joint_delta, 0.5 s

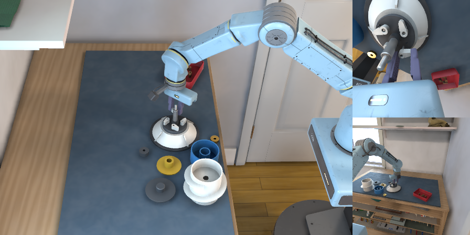R joints 5 50 -12 81 4 58 87, 663 -110 99, 6 8 -99, 79 -61 0, 25. Torso joints 530. Base. Camera 732 1052 1158, -5 -72 -69, -100 4 4

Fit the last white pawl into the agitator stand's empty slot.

R501508502503507487501475 B500500500
